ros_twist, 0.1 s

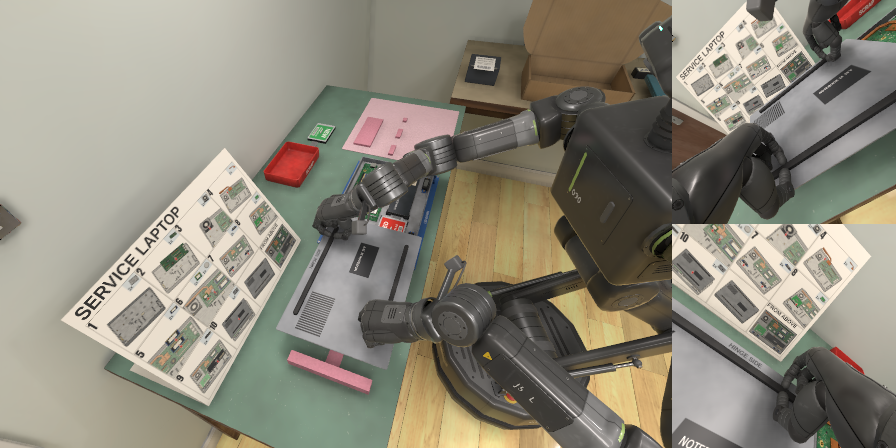R 648 -45 54, 4 -2 -100, 92 -38 4, 0, tips 18 35 107, 19 55 109, 6 45 63, -10 42 56, -22 42 51. L 562 204 57, 5 -2 -100, -92 38 -5, 0, tips 17 -35 107, 19 -55 109, 6 -45 63, -10 -43 56, -22 -42 51. Base. Camera 637 473 697, 0 -66 -76, -100 3 -3

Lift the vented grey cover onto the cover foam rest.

right_twist: {linear: {x: 0.073, y: 0.209, z: -0.003}, angular: {x: 0.00, y: 0.00, z: 0.00}}
right_gripper: {position: 0.000}
right_thumb: {thumb_x: 0.000, thumb_y: 0.000, thumb_z: 0.000}
right_index: {index_x: 0.000, index_y: 0.000, index_z: 0.000}
right_middle: {middle_x: 0.000, middle_y: 0.000, middle_z: 0.000}
right_ring: {ring_x: 0.000, ring_y: 0.000, ring_z: 0.000}
right_little: {little_x: 0.000, little_y: 0.000, little_z: 0.000}
left_twist: {linear: {x: 0.073, y: 0.202, z: 0.000}, angular: {x: 0.00, y: 0.00, z: 0.00}}
left_gripper: {position: 0.000}
left_thumb: {thumb_x: 0.000, thumb_y: 0.000, thumb_z: 0.000}
left_index: {index_x: 0.000, index_y: 0.000, index_z: 0.000}
left_middle: {middle_x: 0.000, middle_y: 0.000, middle_z: 0.000}
left_ring: {ring_x: 0.000, ring_y: 0.000, ring_z: 0.000}
left_little: {little_x: 0.000, little_y: 0.000, little_z: 0.000}
cmd_vel: {linear: {x: 0.000, y: 0.000}, angular: {z: 0.00}}
